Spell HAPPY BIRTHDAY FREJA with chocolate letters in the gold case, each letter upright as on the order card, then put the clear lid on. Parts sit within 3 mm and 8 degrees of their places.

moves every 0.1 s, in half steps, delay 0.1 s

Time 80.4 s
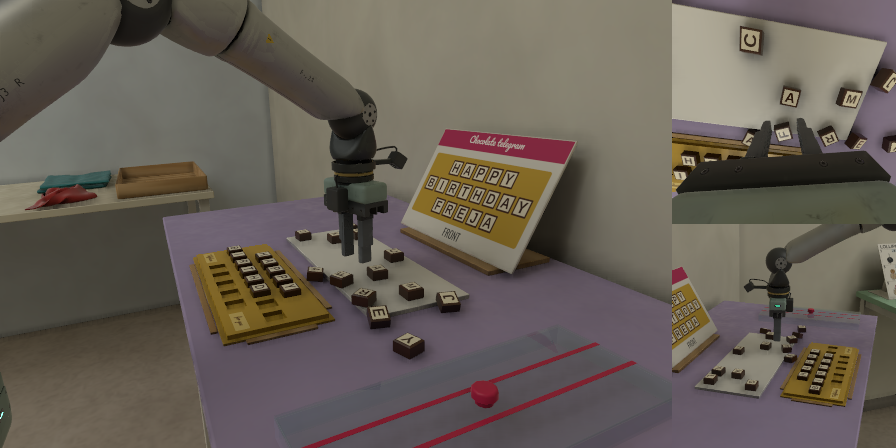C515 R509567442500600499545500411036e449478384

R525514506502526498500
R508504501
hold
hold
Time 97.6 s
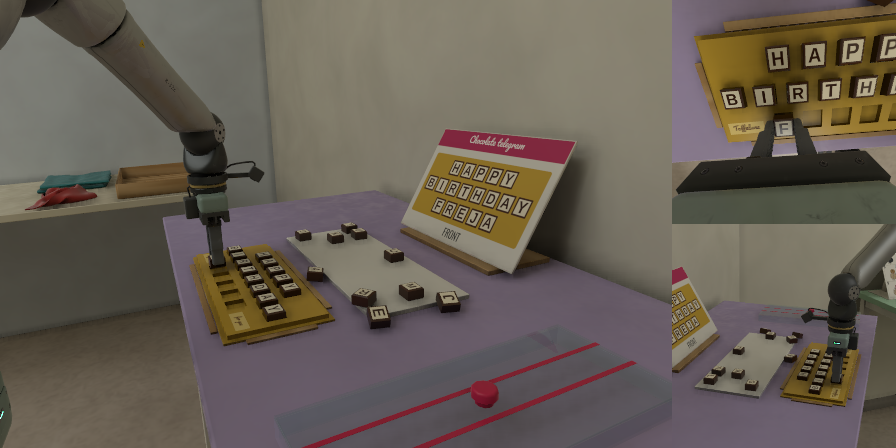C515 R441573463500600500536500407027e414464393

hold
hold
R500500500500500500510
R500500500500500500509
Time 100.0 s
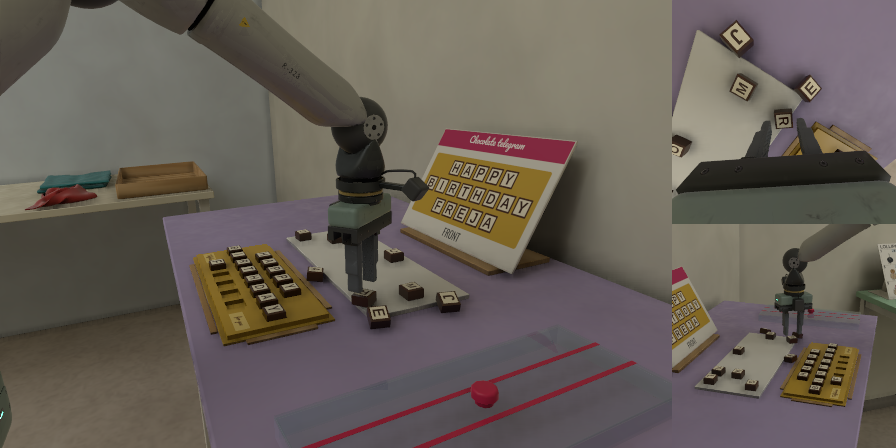C515 R506569419500600500447500415036e439464379

hold
R500512500
R500522500
R500524500
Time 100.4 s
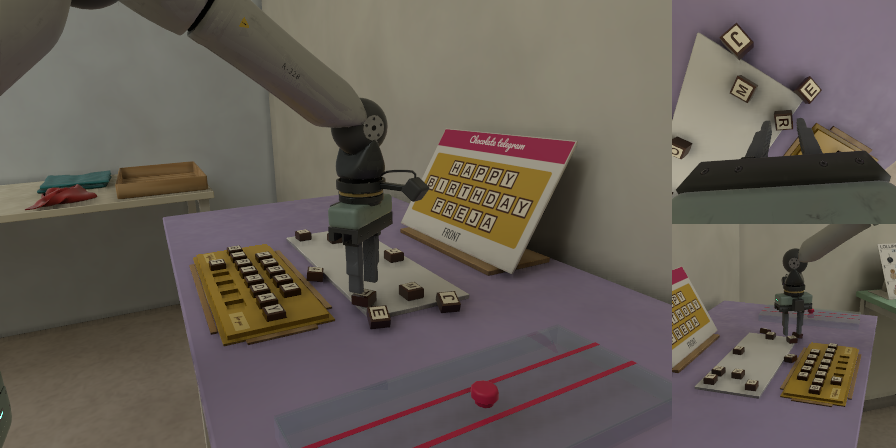C515 R506571419500600500447500415036e440465380

R500518500
R500510500
hold
hold
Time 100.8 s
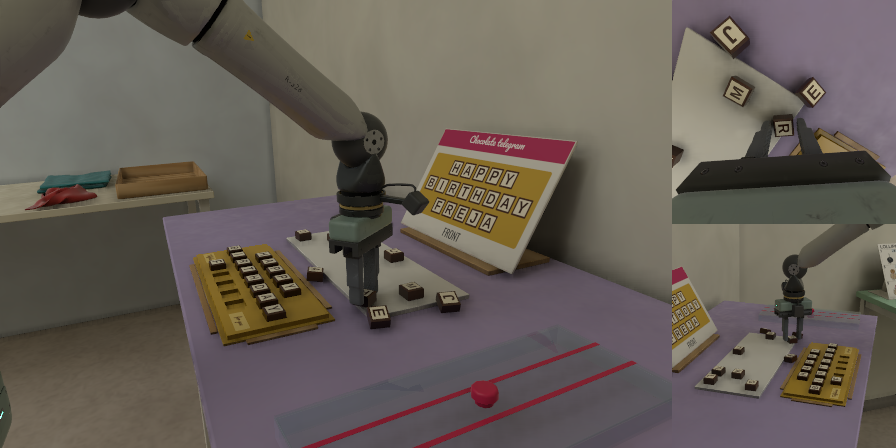C515 R506574419500600500447500415036e441466380

R500500500502500500488
hold
R500500500500500500500
hold
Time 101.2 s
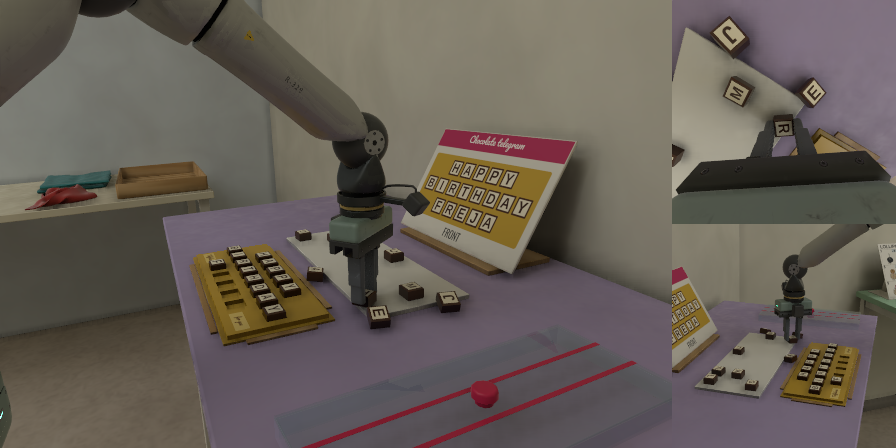C515 R506574419500600500447500415027e441466380

R500496500500500500496
R500478500
R498460502500498500500
R485462508500482500500
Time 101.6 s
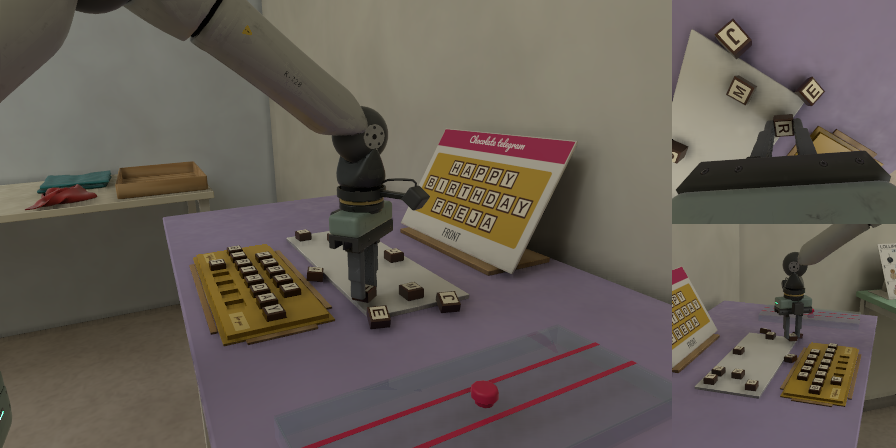C515 R506569419500600500448500415027e439464379

R471474517500464500500
R451484526498444500500
R436488534498428500500
R431490537500420502500
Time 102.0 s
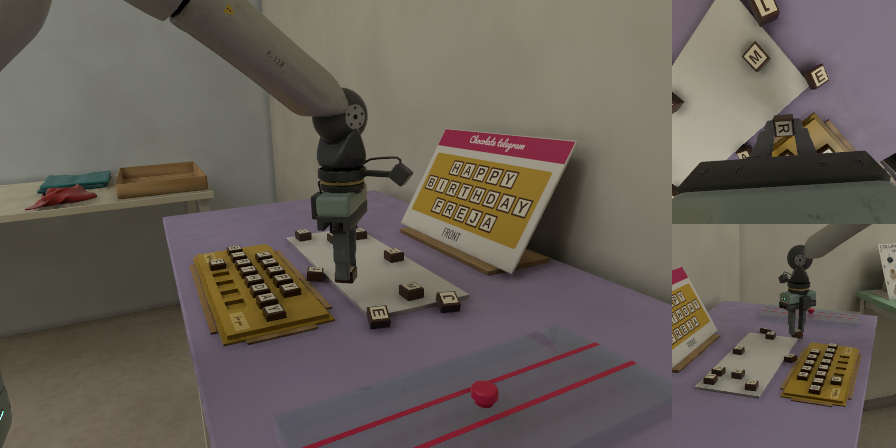C515 R496565424500600500486500401027e435459377

R431492539500418502500
R431494537500420500500
R431496539500420500500
R431498537500420502500
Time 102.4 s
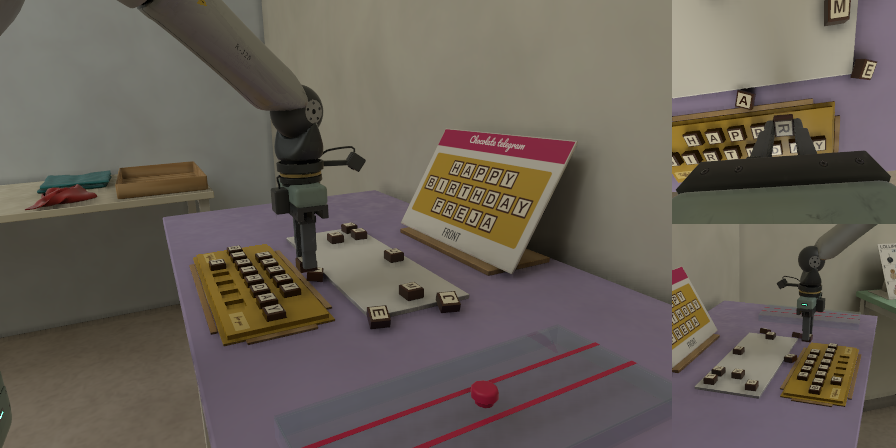C515 R480563433500600500547500412027e431456375

R433500537500420502500
R431502537500418500500
R431504537502420500500
R431504537502420500500
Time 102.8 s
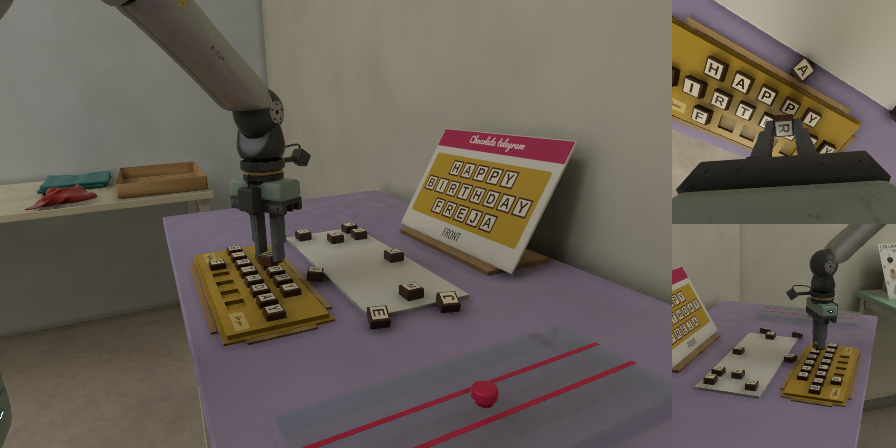C515 R465564441500600500590500456027e428455376

R431506537500420500500
R431510537500420500500
R433512537500422500500
R446514530500436500500
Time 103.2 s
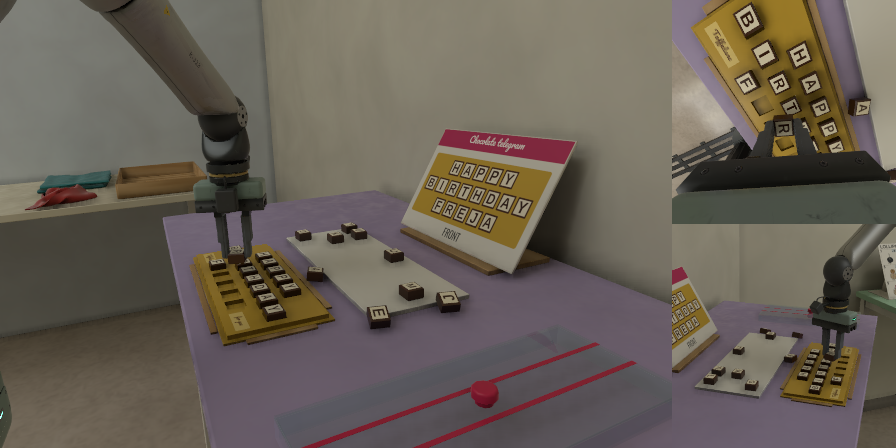C515 R450566449500600500599500515027e427456378

R462514522500454500500
R480510511500476500500
hold
hold
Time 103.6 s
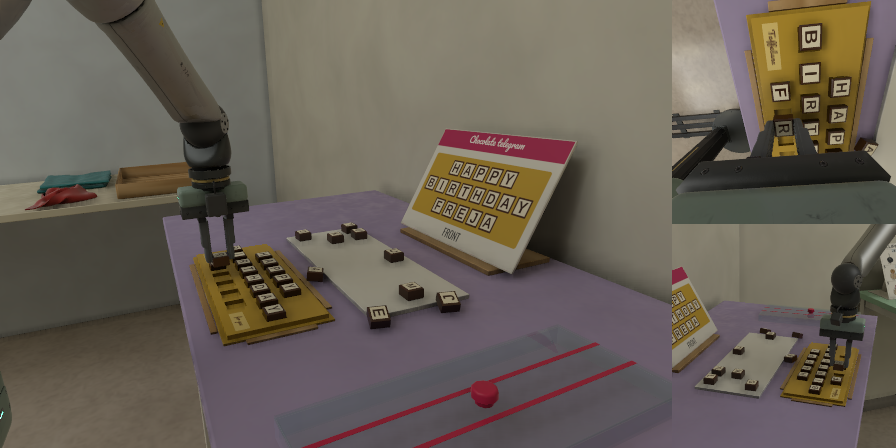C515 R445568452500600500593500537027e427457380

hold
hold
R500516498
R500532498
R500534500
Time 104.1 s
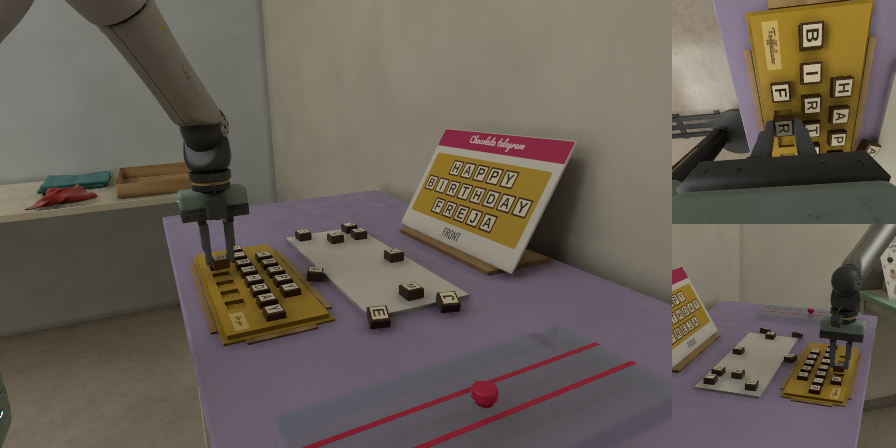C515 R445571452500600500593500536027e428459381

R500524500
R500514500
hold
hold
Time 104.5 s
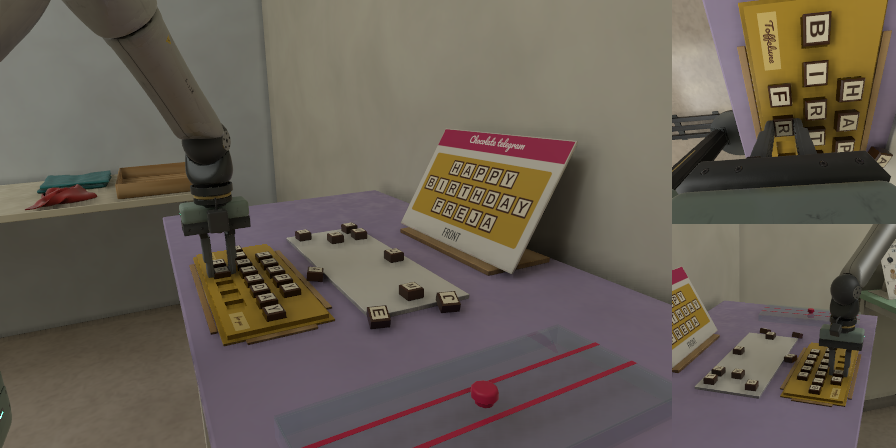C515 R445575452500600500593500536027e429460383

R500500500500498500510
R500500500500498500509
hold
hold
R500496500
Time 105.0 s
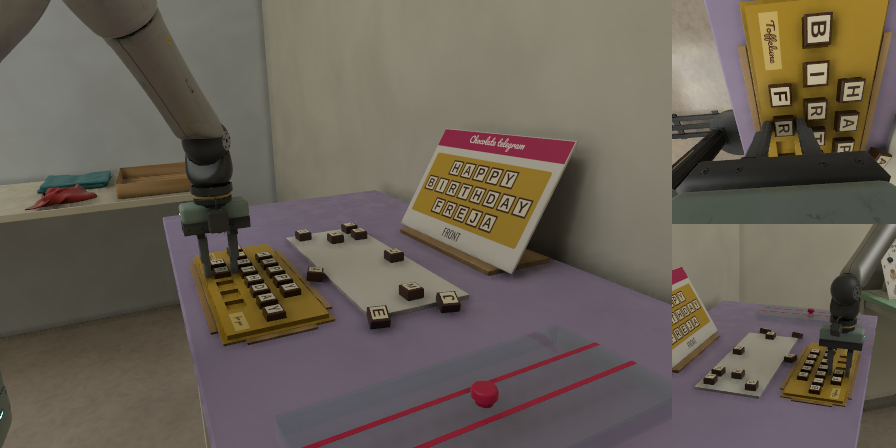C515 R445575452500600500593500537036e429460383

R500480500
R505466497500502500500
R521466483504504501500
R544476467508504501500
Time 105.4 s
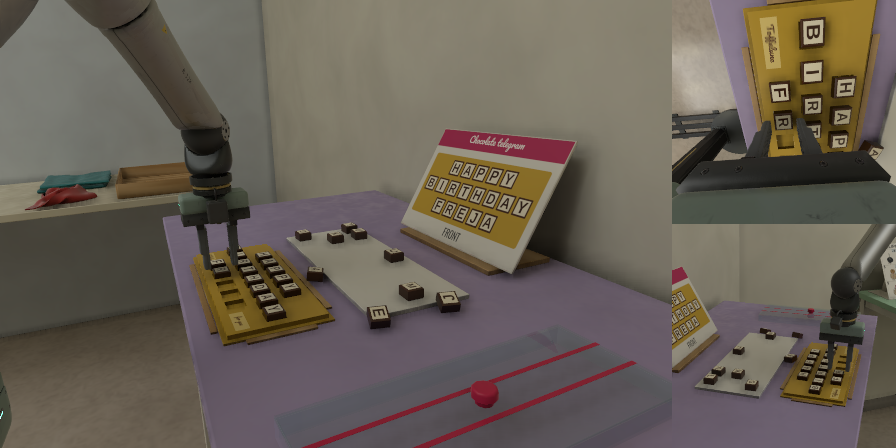C515 R447569451500600501593499536036e428457379

R572482447512506502500
R590486432513510504500
R598490425515512505500
R598494425516510503500
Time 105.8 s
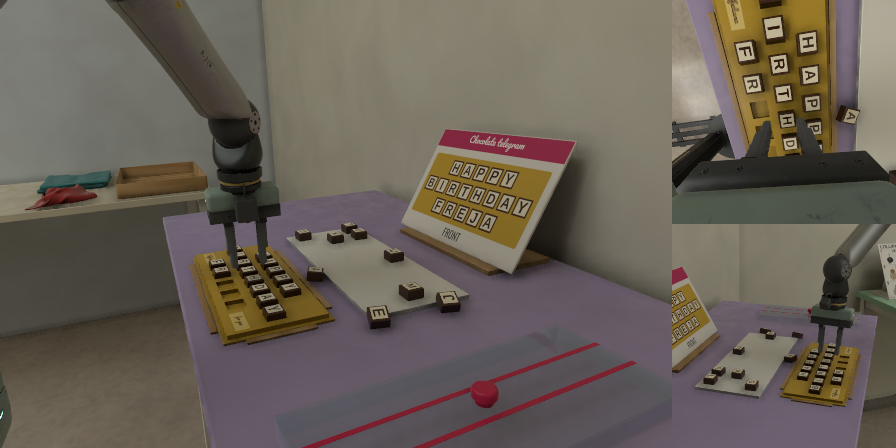C515 R465566437498599512596498529036e436452365

R598496425516510503500
R600498425515510505500
R600500425515510505500
R600502425515512505500
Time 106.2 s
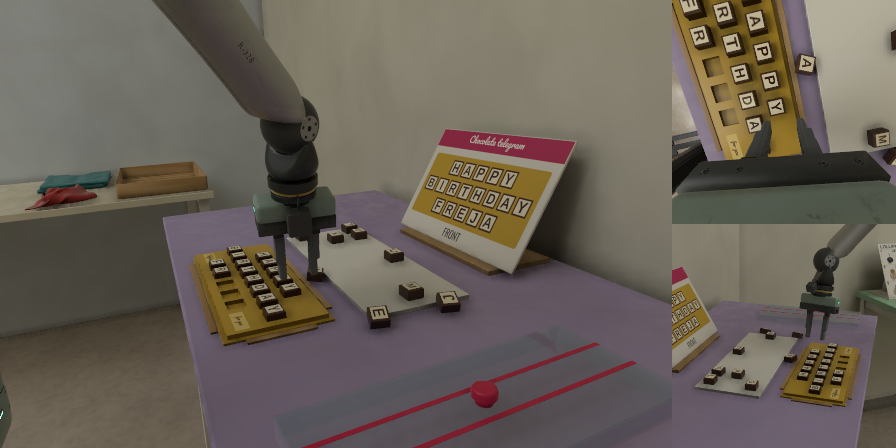C515 R487565420497597524598498522036e445452350

R600506425515510505500
R595510427515510505500e549526439
R579514440513508504500e541526450
R554516458510506504500
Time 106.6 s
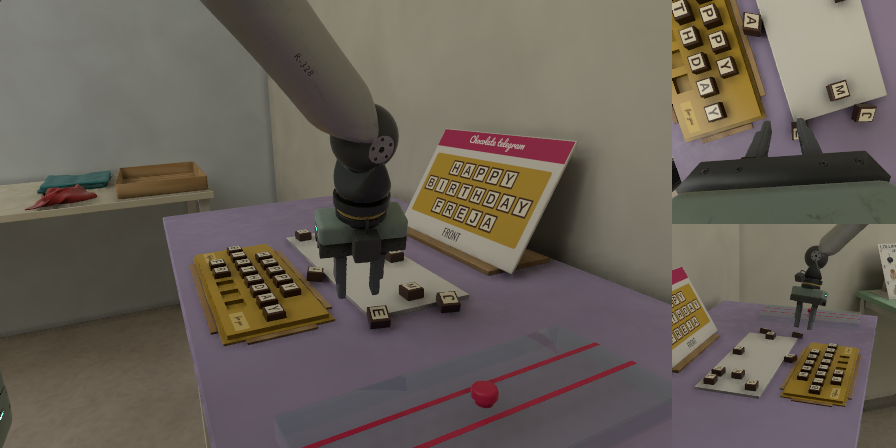C515 R507567405496594535599499514036e456457337

R528512478
hold
hold
hold
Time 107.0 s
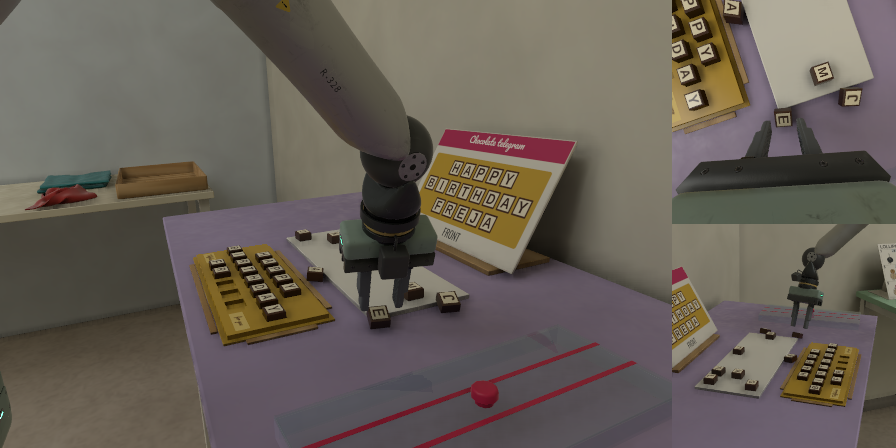C515 R511569402495593537599500513036e458459335

hold
R499514506
R498528512
R498530514
R498522510
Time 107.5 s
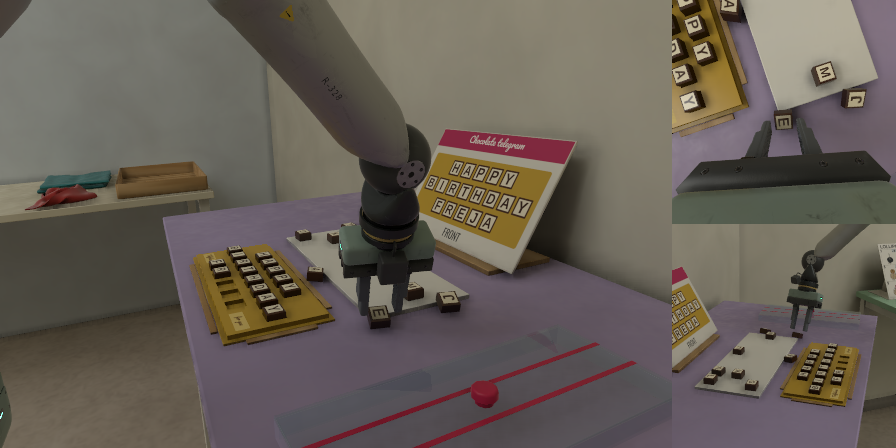C515 R510572404495593536599500513036e460462336

R499512504
hold
hold
hold
R500500500500500498488
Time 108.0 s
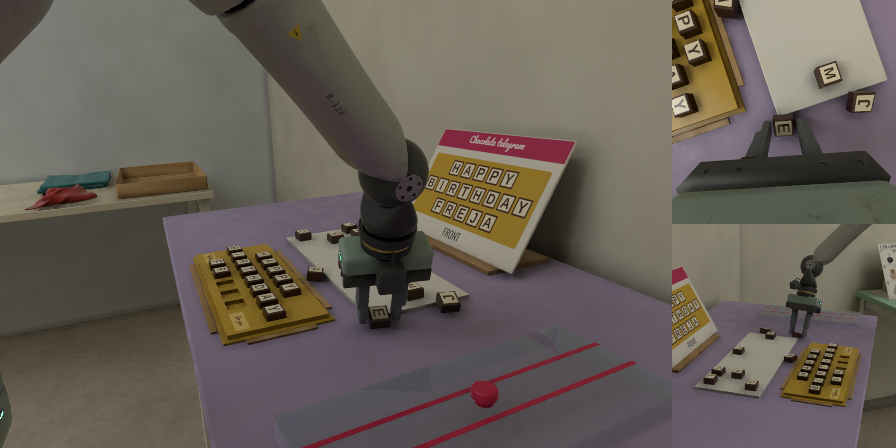C515 R510575405495593536599500513036e461462337

hold
hold
hold
R500486500500500500496
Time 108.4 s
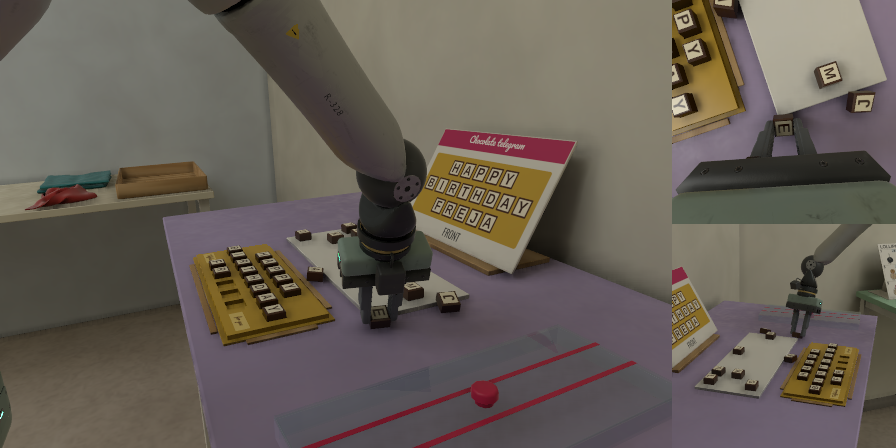C515 R510575405496593537599499513027e461462337

R500460500
R488448508498500500500
R464460522494496499500
R435476540488492498500
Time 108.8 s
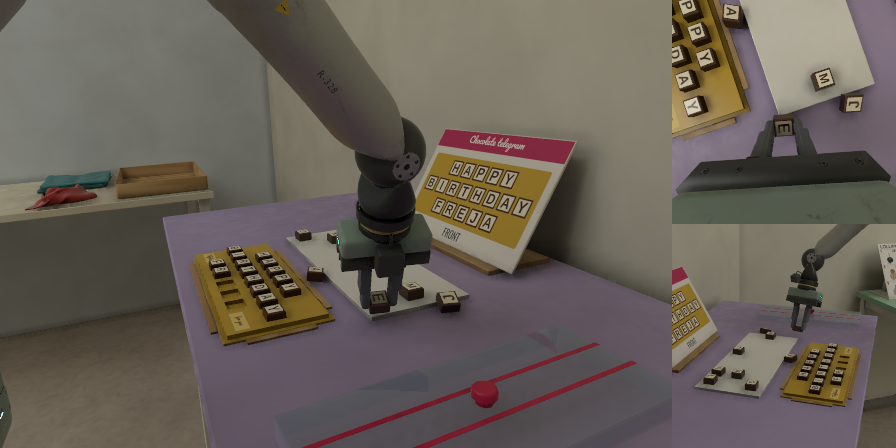C515 R508567406496593536599499513027e455457338

R410484556485490495500
R394490565483488495500
R387494568481488495500
R388498566481488495500
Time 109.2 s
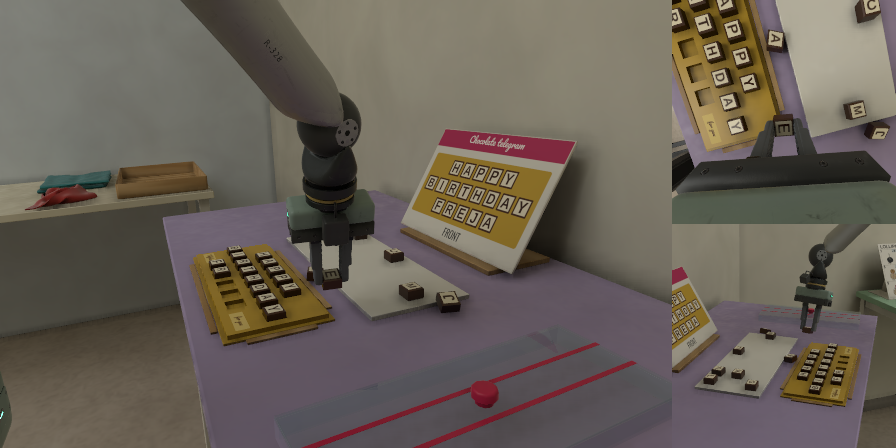C515 R488564418497597524598498521027e443451351

R388500566481486495500
R390504567480486497500
R390510567480488497500
R403516561482488497500
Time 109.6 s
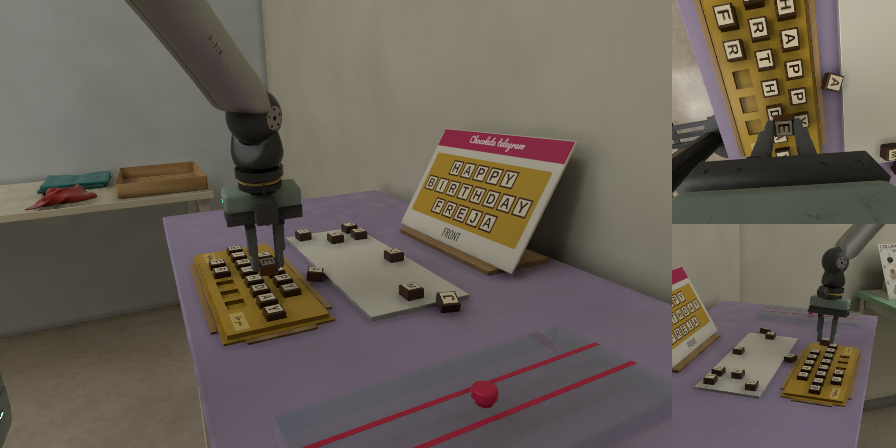C515 R463564433499600509595498531027e432450366

R425520546488490498500
R455518527494496499500
R480508511498498500500
R495502503
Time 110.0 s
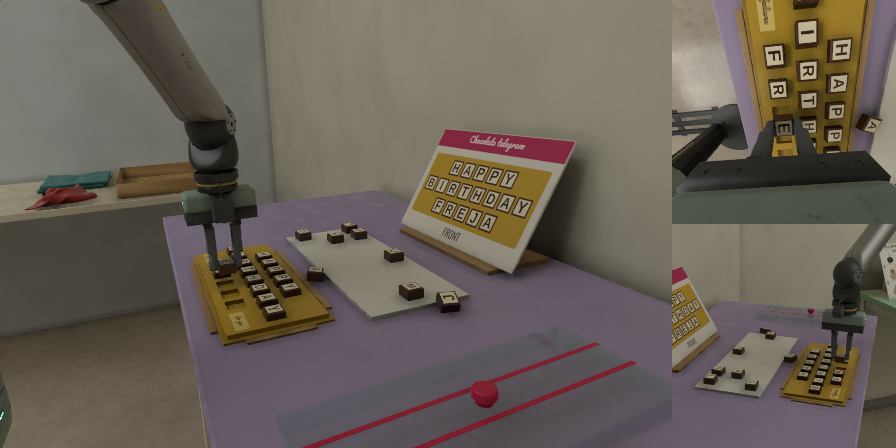C515 R449568442500600501593499537027e428453373

hold
hold
R500516498
R500530498
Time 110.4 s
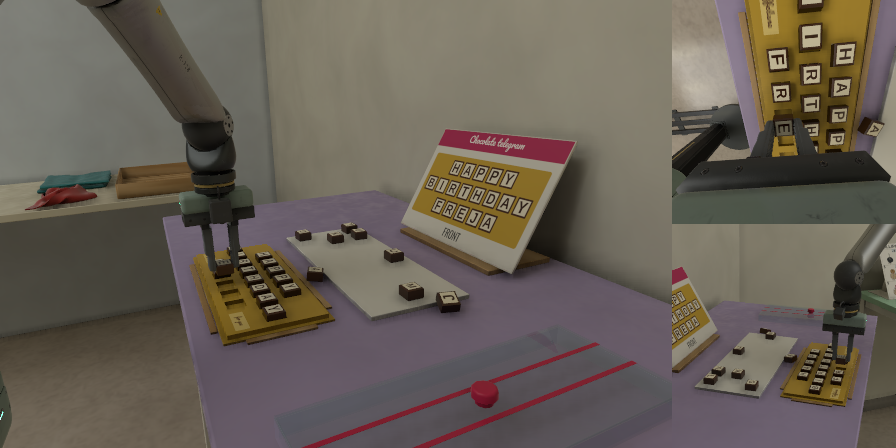C515 R449568442500600501593500537027e429454374

R500532500
R500526500
hold
R502504498
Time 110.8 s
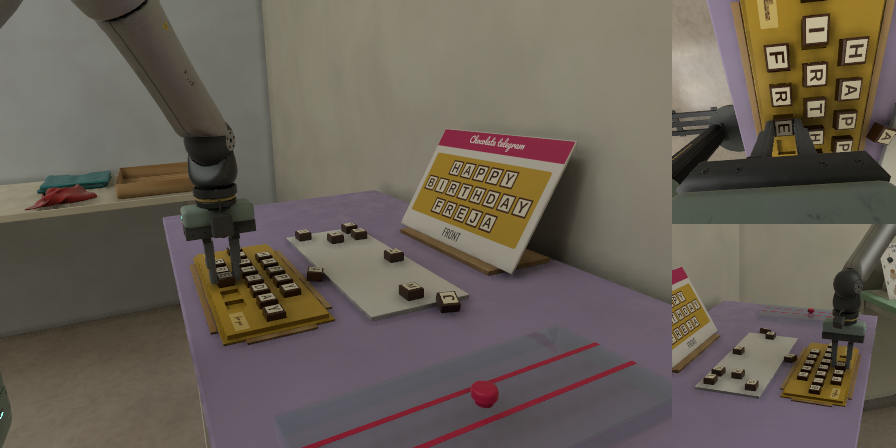C515 R449575442500600501593500537027e430456376

hold
R500500500
R500500500500500500510
R500500500500500500509
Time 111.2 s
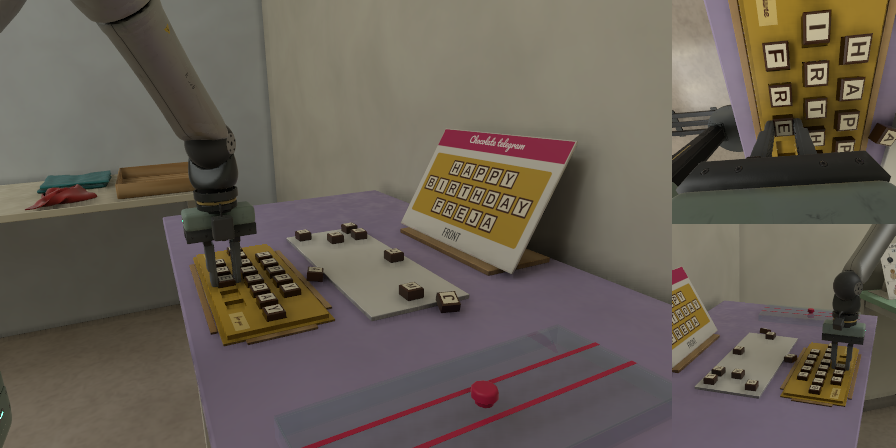C515 R449575442500600501593500537030e430456376

R500496500
R500480500
R504466499
R524466492502502500500
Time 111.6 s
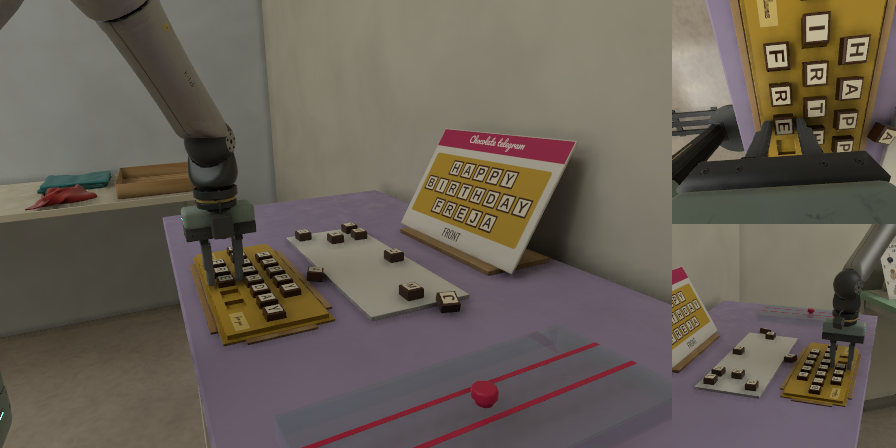C515 R449572442500600501593500537036e429454374

R549476484504506501500
R582484473508508501500
R603488466512510502500
R614492462514510502500
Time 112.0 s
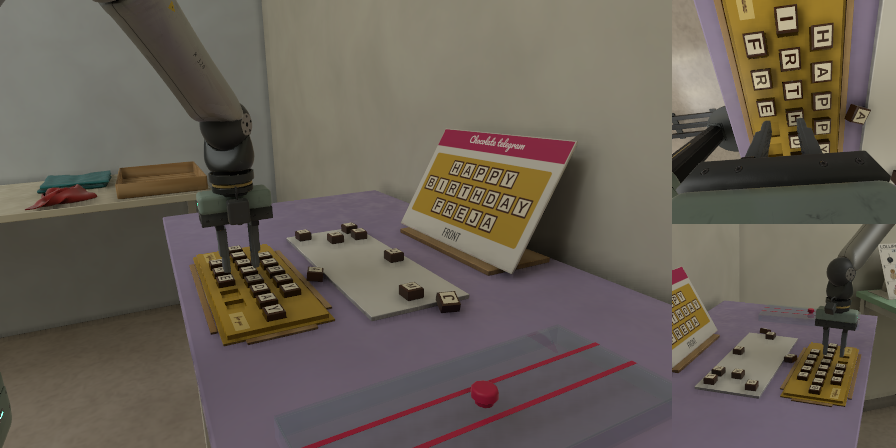C515 R463567437500600505595499533036e435453367

R614494462514510502500
R614494462512510502500
R614496462512510502500
R614500462513510504500
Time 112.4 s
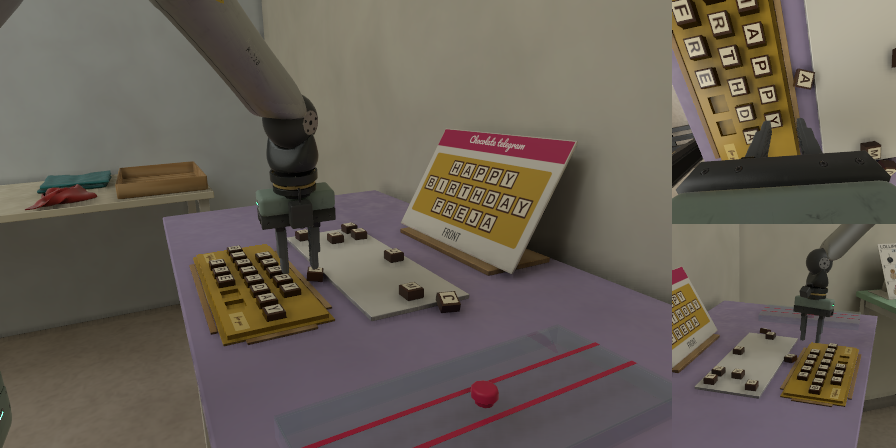C515 R488565429499599515597498525036e447456358

R614500462513512504500
R614502460512512502500
R614504462512510502500
R614506462513510504500
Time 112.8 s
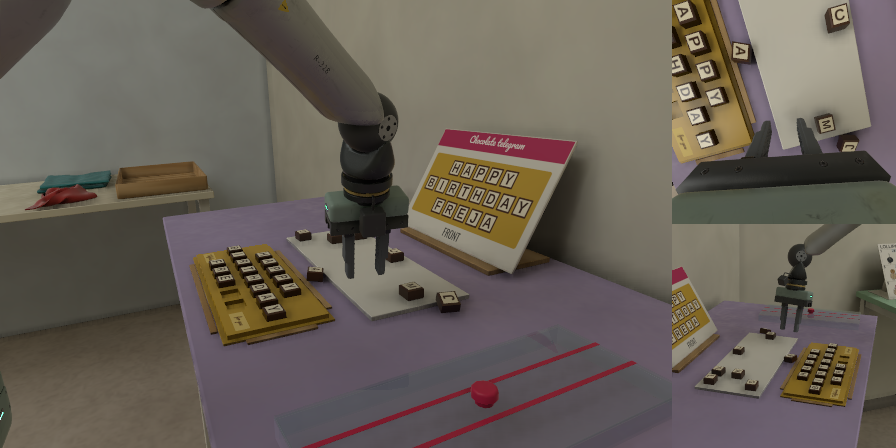C515 R513565420497597525599498517036e460465350

R609510464513510504500
R588514470510508502500
R562514480508506501500
R532508491
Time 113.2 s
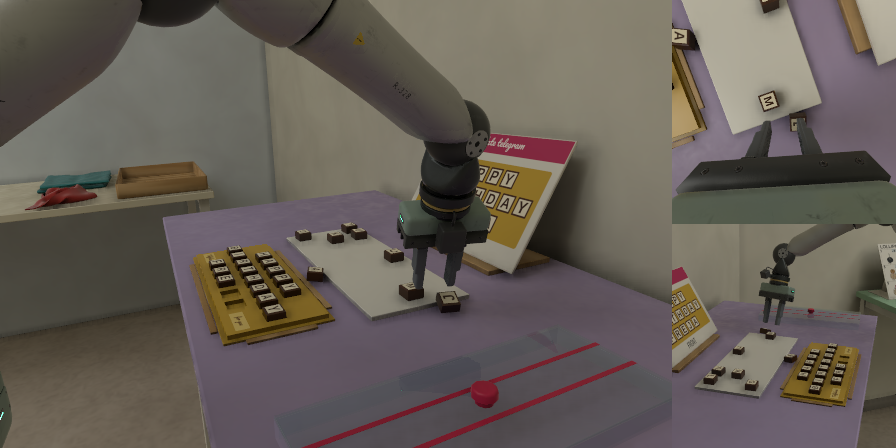C515 R535568413496594533599500510036e470476345

R511504496
hold
hold
R499514506
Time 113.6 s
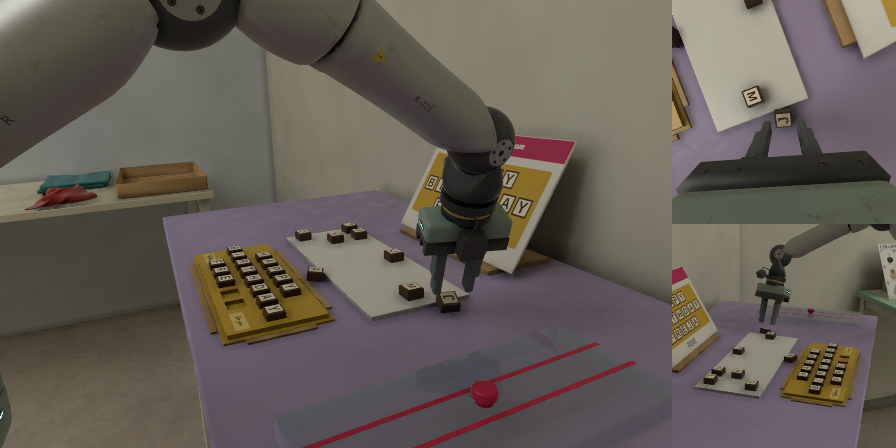C515 R537569412497594534600500509036e471477345

R498528512
R498530512
R499520508
R499512504
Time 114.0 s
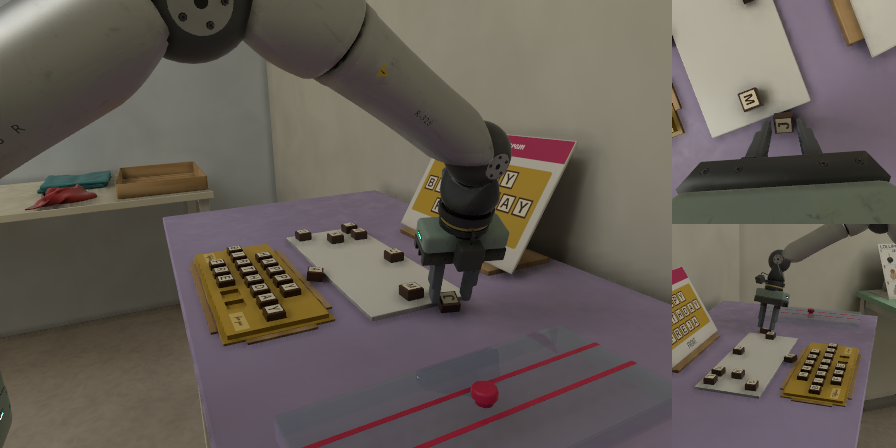C515 R537574414497594534600500509036e472480346

hold
hold
hold
R500500500500500500488
hold
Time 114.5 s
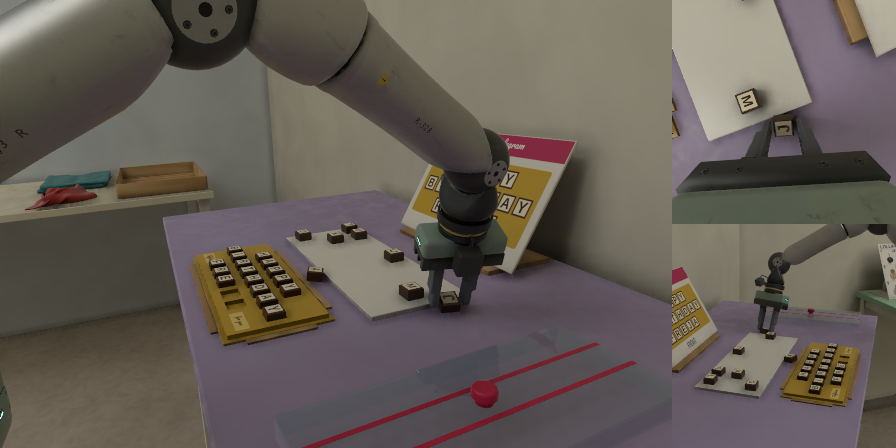C515 R537575414497594534600500509036e473480347

hold
hold
R500484500500500500496
R500460500
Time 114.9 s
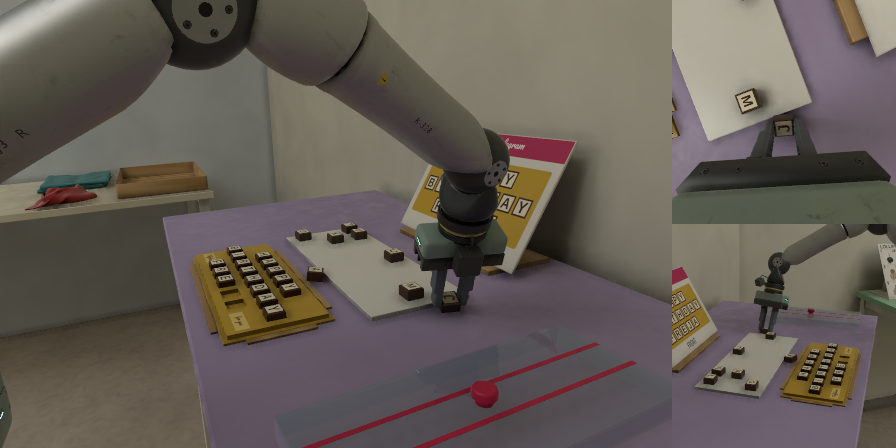C515 R537574414497594534600500509027e472480346

R489452502500508502500
R473466506497524508500
R450480510491544515500
R431486515488564520500
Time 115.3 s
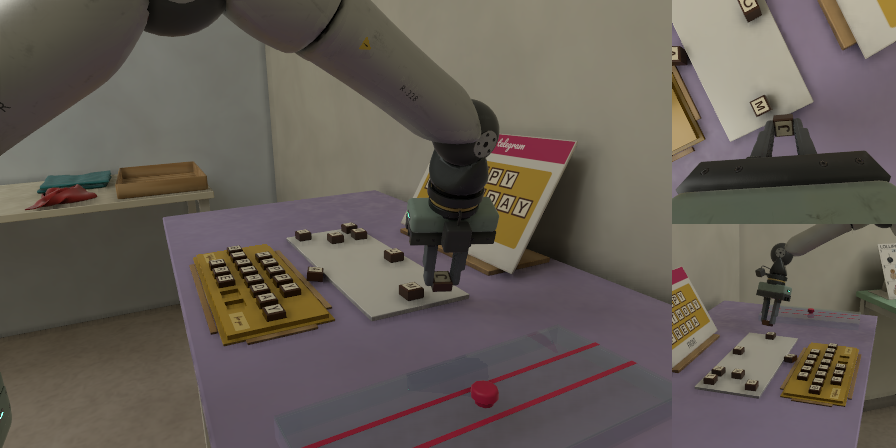C515 R531566415497595532599506491027e466472348

R418490517488576524500
R416492516488580524500
R416494516488580522500
R416494518487580518500
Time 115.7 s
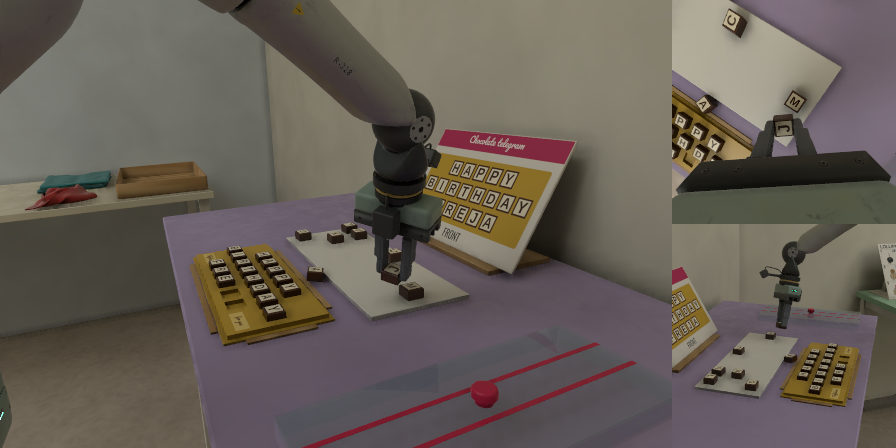C515 R513564419498597525574518436027e453461356

R416496518487580518500
R416498518489580516500
R416500516489580516500
R416500516488582514500
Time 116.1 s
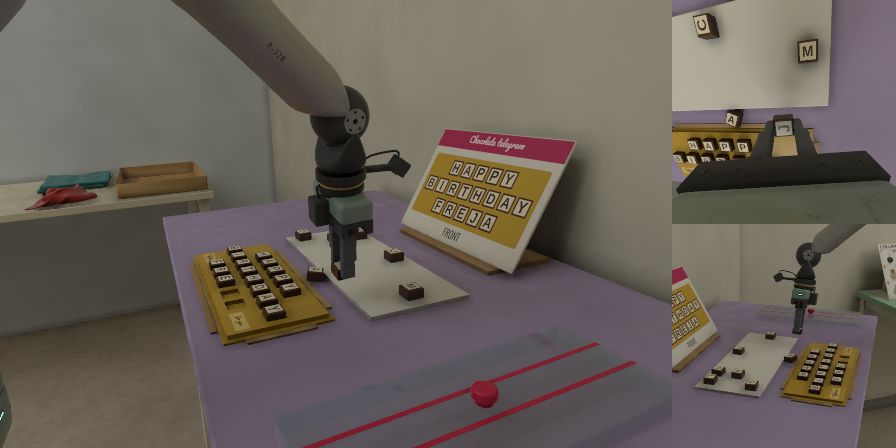C515 R494563423498598518521518404027e438454365

R416502516488582512500
R416504518488582510500
R418504519488582508500
R416506518489582506500
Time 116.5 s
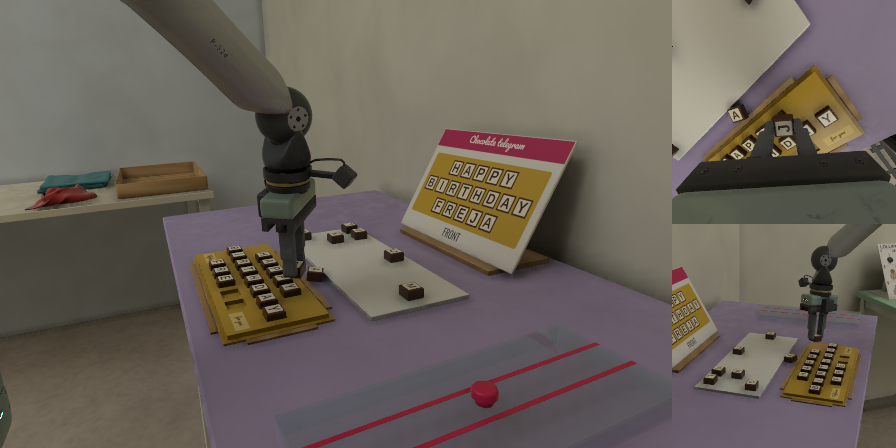C515 R475564427499600509459508409027e424450372

R416508516489582504500
R416508516489584504500
R424512516491574503500
R443516511492556501500
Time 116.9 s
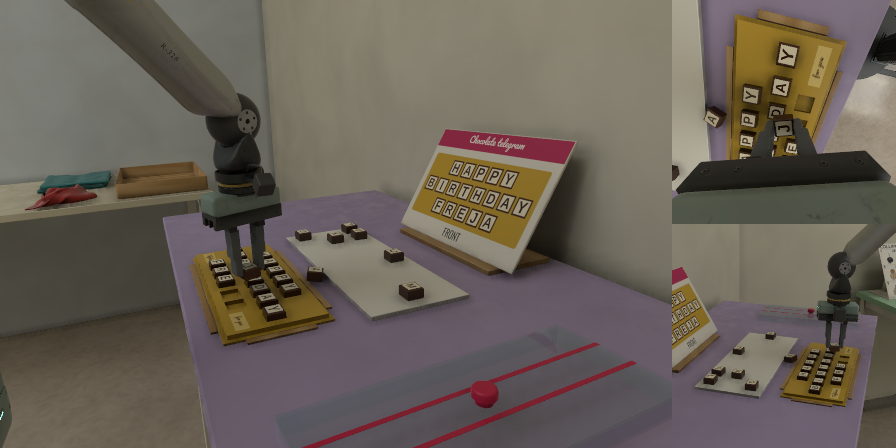C515 R457566431500600502414501449027e411450378

R466514507496536499500e468508521
R485506504498516500500
hold
hold
